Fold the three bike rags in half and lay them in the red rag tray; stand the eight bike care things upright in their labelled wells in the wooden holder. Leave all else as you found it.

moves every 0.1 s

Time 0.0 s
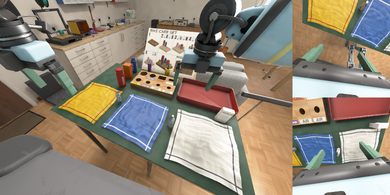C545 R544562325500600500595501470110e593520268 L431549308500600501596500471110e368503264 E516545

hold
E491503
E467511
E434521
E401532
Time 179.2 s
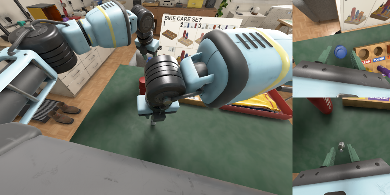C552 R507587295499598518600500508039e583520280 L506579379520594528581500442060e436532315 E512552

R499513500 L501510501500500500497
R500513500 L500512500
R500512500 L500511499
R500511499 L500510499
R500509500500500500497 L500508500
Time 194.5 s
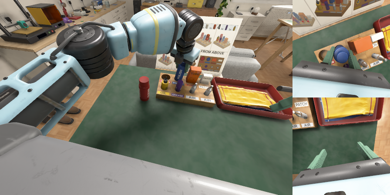C552 R608564286501599514600500491099e639530212 L546578358525594524570500428041e465531308 E512552

L500506500
L500507500
L500507500
L500506500
L500505500
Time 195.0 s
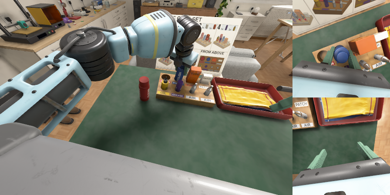C552 R608564286501599514600500491099e639530212 L546582358525594524570500428041e465533309 E512552

L500504500
L500503500
hold
hold
hold
L500500500500500500511
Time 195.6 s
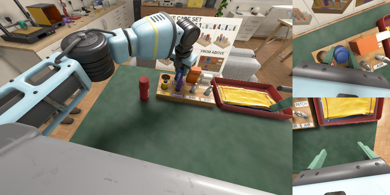C552 R608564286501599514600500491099e639530212 L546583358525594524570500428041e465534309 E512552

L500499500
hold
hold
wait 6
L499498500
L499496500
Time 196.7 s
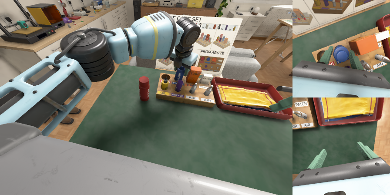C552 R608564286501599514600500491099e639530212 L546583358525594524570500428052e465534309 E512552

L500492500
L501488500
L500484500
L500481500
L499479500
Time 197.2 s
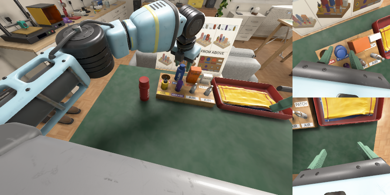C552 R608564286501599514600500491099e639530212 L546574358525594524570500428052e465530308 E512552

L499480499
L496480498
L491482495500500500505e489487502
L485484492e480486505
L482487489500499500505
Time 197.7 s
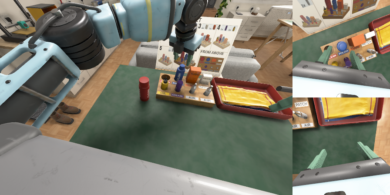C552 R608564286501599514600500491099e639530212 L542565356525594524570500428057e460524309 E512552

L477491486499499500500
L473493484499499501503
L470497482498499501500
L468499481498499501503
L466500482498498501500e463493501
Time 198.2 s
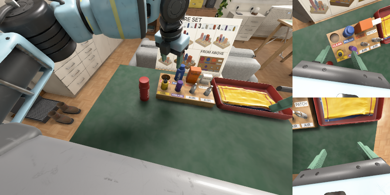C552 R608564286501599514600500491099e639530212 L525562346523594523571500430066e441521312 E512552

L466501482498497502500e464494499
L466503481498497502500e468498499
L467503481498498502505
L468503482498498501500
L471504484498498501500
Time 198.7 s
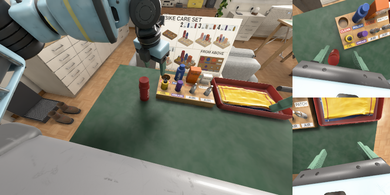C552 R608564286501599514600500491099e639530212 L507563336520596522575500434071e422520311 E512552

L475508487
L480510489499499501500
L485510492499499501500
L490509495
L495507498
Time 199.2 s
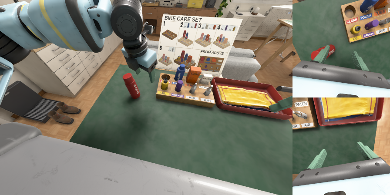C552 R608564286501599514600500491099e639530212 L498568332518596521576500435071e412522310 E512552

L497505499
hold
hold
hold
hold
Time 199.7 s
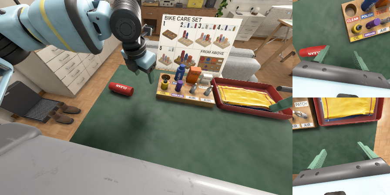C552 R608564286501599514600500491099e639530212 L498569332518596521576500435071e412523310 E512552

L499500500499499500500
L498500501498497500500
L496500501496495499500
L494501502495493499503e495498498
L491501502493491499500
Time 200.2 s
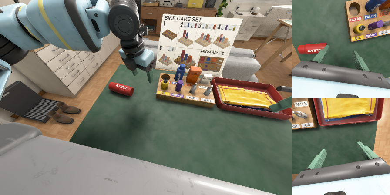C552 R608564286501599514600500491099e639530212 L496569332518597517580496440074e411523309 E512552

L490501502491489499500
L489502503490487499500
L489502503490487499500
L489501503490488498500
L489501502490487498503
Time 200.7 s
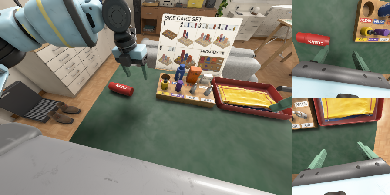C552 R608564286501599514600500491099e639530212 L489570334518598501592483465074e407525309 E512552

L489501502490487499500
L489501503490488499500
L490501503490488499500
L490501503490487499500
L490501502490487498500
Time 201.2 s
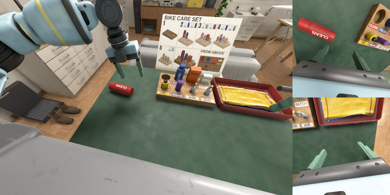C552 R608564286501599514600500491099e639530212 L483570335522597487597477492077e404528308 E512552

L489501502490487498500
L489501503490487499500e493502498
L490501503490488499503e493501497
L490501503490488499500
L490501503490487499500
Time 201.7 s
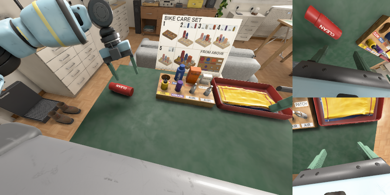C552 R608564286501599514600500491099e639530212 L478571337528593476595475517080e400530307 E512552

L490500503490487498500
L490500503490487498500
L490501504491487499500
L490501504491487499500
L490500503490488498500
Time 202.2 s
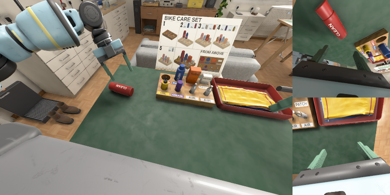C552 R608564286501599514600500491099e639530212 L472572339539586467586479547080e395533305 E512552

L491500503490488498503
L491500504490487499500
L490500504490487499500
L490500504490488499500
L490501504490488498500e493500496
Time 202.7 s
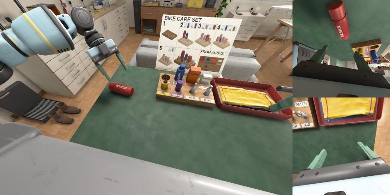C552 R608564286501599514600500491099e639530212 L467572341550577461571489569083e391536303 E512552

L491501504490487498500e491501494
L492501504491487498500
L493505504491488498500
L494507503492489497503
L496511502494490496500
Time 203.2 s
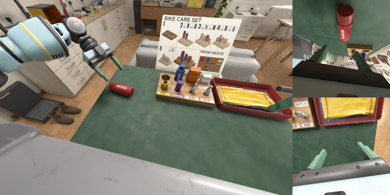C552 R609565286501599514600500491099e639530212 L463574343562569462554498584085e386539300 E512552

L498514501496491495500
L500518500497491495500
L501518500497492494500
L500516500497493495500
L500512500498494496500
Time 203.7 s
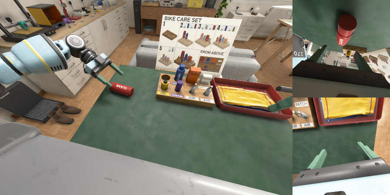C552 R609565286501599514600500491099e639530212 L463583343574559469539500592086e381545296 E512552

L500508500499496497500
L501506500
L501502501500499499500
hold
hold
hold
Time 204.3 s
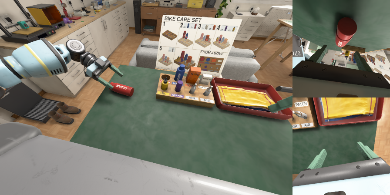C552 R609565286501599514600500491099e639530212 L463585344577557471536499593086e380547295 E512552

L500502499500500501497
L501504499
L501506499500500500500
L502509499500500500496
L502511499
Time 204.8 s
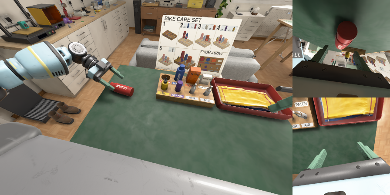C552 R609565286501599514600500491099e639530212 L463588343576557471536500593079e380548295 E512552

L503512499500500500497
L502513499
L502513499500500500497e501502501
L502513499e501503501
L502513499e502503502
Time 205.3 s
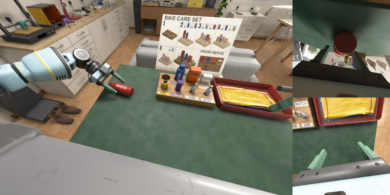C552 R608564286501599514600500491099e639530212 L465595342576557471536500593073e381550295 E512552

L501512499
L501509500500500500497
L500507500
L500504500
L500502500
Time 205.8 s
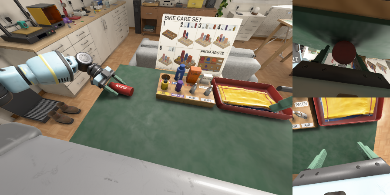C552 R608564286501599514600500491099e639530212 L465599342576557470536500593070e381551296 E512552

hold
hold
L500500500500500500493
hold
L500500500500500500493
hold
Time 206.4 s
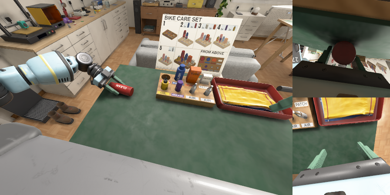C552 R608564286501599514600500491099e639530212 L465599342576557471536500593057e381551296 E512552

L500500500500500500493
hold
L500500500500500500493
hold
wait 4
L500499500
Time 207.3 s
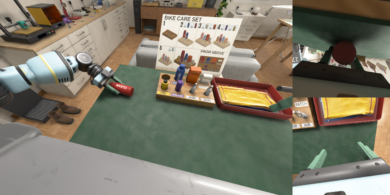C552 R608564286501599514600500491099e639530212 L465599342576557471536500593050e381551296 E512552

L500497500
L501493500
L501489500
L500486500
L499484500
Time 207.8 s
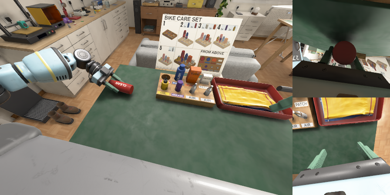C552 R608564286501599514600500491099e639530212 L465594342576558471536500593050e381550295 E512552

L500482500
L501482500501501499500
L501483501502502499500
L502485502504504500500
L504488502506506500500
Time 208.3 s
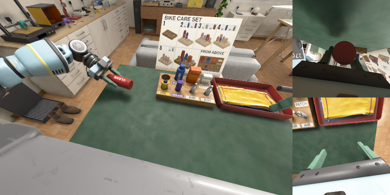C552 R608564286501599514600500491099e639530212 L466585342575559470540495591050e381547296 E512552

L505490502508507500500
L505493503510509500500
L506495503511511500500
L507496503511511500500
L506496504512511500500e508493506
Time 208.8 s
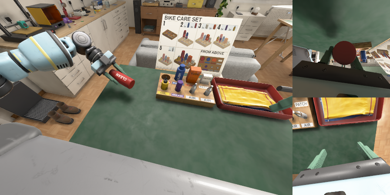C552 R608564286501599514600500491099e639530212 L469582344570564469555480581050e385545299 E512552

L506496504512511500500
L506496504512511500500
L507497504512511500500
L507496504513511500500
L507496504513511500500
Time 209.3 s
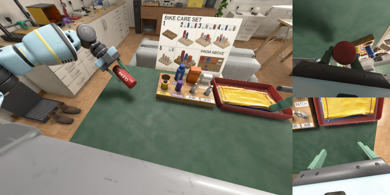C552 R608564286501599514600500491099e639530212 L473580346563572471572461558050e389543302 E512552

L506496504512511500500
L506496504512511500500
L507496504512511500500
L507496504512511500500
L506496505512512500500
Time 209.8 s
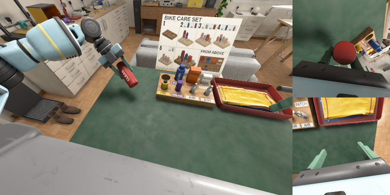C552 R608564286501599514600500491099e639530212 L476578349557579476581451531050e393541304 E512552

L507496505512512500500
L507496505512511500500e506493503
L507495504512511500500
L507495504512511501500
L507496504512511500500
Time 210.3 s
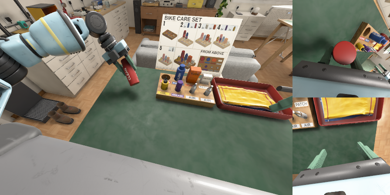C552 R608564286501599514600500491099e639530212 L480576351551584483585448501050e397538306 E512552

L506496505512511500500
L507496505512511500500
L508495505512511500500
L507495505512511500500
L507495505512511500500
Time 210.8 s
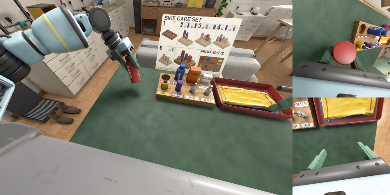C552 R608564286501599514600500491099e639530212 L484574354549587493582451471050e400537308 E512552

L507495504512512500500
L507495505513512500500
L507495505513511500500e504495502
L507495505512511500500e503494501
L507495504512511500500
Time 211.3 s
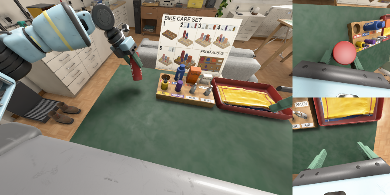C552 R608564286501599514600500491099e639530212 L488572356548588502574461445050e402535308 E512552

L507496505512511500500
L508495505512511500500
L508495505512511500500
L508495504512511500500
L508495504512512500500
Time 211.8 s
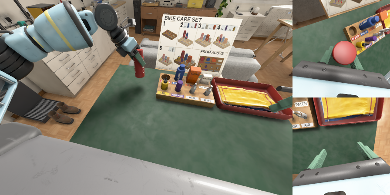C552 R608564286501599514600500491099e639530212 L492570359549586512560476423050e403535309 E512552

L508494505512512500500
L508494505512511500500
L511496504511510500500
L514497504509509500500
L518497503507507500500
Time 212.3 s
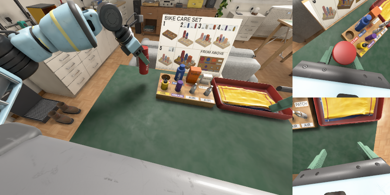C552 R608564286501599514600500491099e639530212 L499567362553583520541496409050e406536310 E512552

L522498503505506500500e517496506
L526500502504505500500e520495506
L529500502502503500500
L531500502501502500500
L531503501500502500500
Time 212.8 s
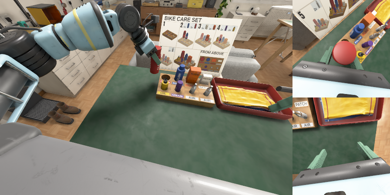C552 R608565286501599514600500491099e639530212 L513568363554582520534500406050e418535313 E512552

L530502500500502499500
L527503500
L523503499500501500500
L520503499
L515503499501501500500
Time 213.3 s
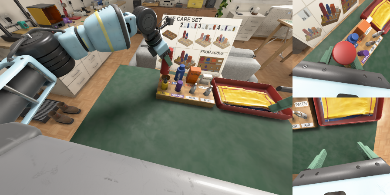C552 R608565286501599514600500491099e639530212 L527569363554582518532500405050e431536315 E512552

L510503499
L505502499
L503501499
hold
hold
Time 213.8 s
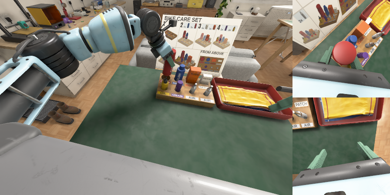C552 R608565286501599514600500491099e639530212 L530571362555582518531500405050e434537315 E512552

hold
L500501500
L500503500e499498500
L500506500
L500508500
L500508501
